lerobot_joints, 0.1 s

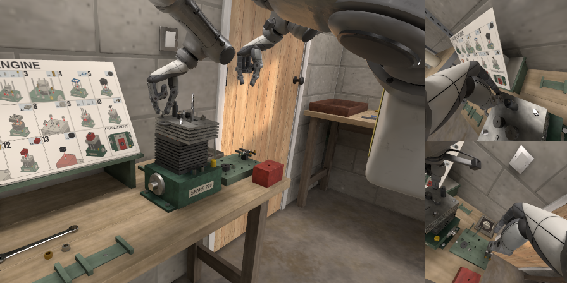R joints 97 82 -93 135 62 -65 83, 592 -248 352, 0 0 -100, 100 0 0, 12, tips 15 31 134, 17 71 136, 7 47 80, -11 43 71. L joints 104 27 -101 92 78 -90 136, 696 15 264, 0 0 -100, -65 -76 0, 0, tips 17 -39 134, 17 -64 136, 7 -48 68, -11 -46 60. Torso joints 691. Base. Camera 42 512 422, 64 -71 -29, -73 -68 6
{"right_j1.pos": 97.0, "right_j2.pos": 81.7, "right_j3.pos": -92.6, "right_j4.pos": 134.6, "right_j5.pos": 61.9, "right_j6.pos": -65.2, "right_j7.pos": 83.5, "right_grip.pos": 12, "right_thumb_x.pos": 15.3, "right_thumb_y.pos": 30.7, "right_thumb_z.pos": 134.2, "right_index_x.pos": 16.6, "right_index_y.pos": 70.7, "right_index_z.pos": 135.5, "right_middle_x.pos": 6.7, "right_middle_y.pos": 47.3, "right_middle_z.pos": 80.2, "right_ring_x.pos": -10.5, "right_ring_y.pos": 43.2, "right_ring_z.pos": 71.0, "left_j1.pos": 103.9, "left_j2.pos": 26.8, "left_j3.pos": -100.6, "left_j4.pos": 92.3, "left_j5.pos": 78.4, "left_j6.pos": -90.1, "left_j7.pos": 135.8, "left_grip.pos": 0, "left_thumb_x.pos": 16.7, "left_thumb_y.pos": -39.5, "left_thumb_z.pos": 134.3, "left_index_x.pos": 16.9, "left_index_y.pos": -63.8, "left_index_z.pos": 135.5, "left_middle_x.pos": 7.2, "left_middle_y.pos": -48.4, "left_middle_z.pos": 67.7, "left_ring_x.pos": -11.3, "left_ring_y.pos": -46.4, "left_ring_z.pos": 60.2, "t1.pos": 691.0, "forward.pos": 0.0, "left.pos": 0.0, "turn_left.pos": 0.0}

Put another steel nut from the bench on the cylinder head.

{"right_j1.pos": 97.0, "right_j2.pos": 81.7, "right_j3.pos": -92.6, "right_j4.pos": 134.6, "right_j5.pos": 61.9, "right_j6.pos": -65.2, "right_j7.pos": 83.5, "right_grip.pos": 12, "right_thumb_x.pos": 15.3, "right_thumb_y.pos": 30.2, "right_thumb_z.pos": 134.4, "right_index_x.pos": 16.6, "right_index_y.pos": 70.2, "right_index_z.pos": 135.2, "right_middle_x.pos": 6.6, "right_middle_y.pos": 47.5, "right_middle_z.pos": 80.4, "right_ring_x.pos": -10.6, "right_ring_y.pos": 43.4, "right_ring_z.pos": 70.8, "left_j1.pos": 103.9, "left_j2.pos": 26.8, "left_j3.pos": -100.6, "left_j4.pos": 92.4, "left_j5.pos": 78.4, "left_j6.pos": -90.1, "left_j7.pos": 135.8, "left_grip.pos": 0, "left_thumb_x.pos": 18.8, "left_thumb_y.pos": -49.9, "left_thumb_z.pos": 131.8, "left_index_x.pos": 19.1, "left_index_y.pos": -52.7, "left_index_z.pos": 132.1, "left_middle_x.pos": 7.1, "left_middle_y.pos": -48.7, "left_middle_z.pos": 67.3, "left_ring_x.pos": -11.3, "left_ring_y.pos": -46.4, "left_ring_z.pos": 60.2, "t1.pos": 691.0, "forward.pos": -0.1, "left.pos": 0.1, "turn_left.pos": 0.0}
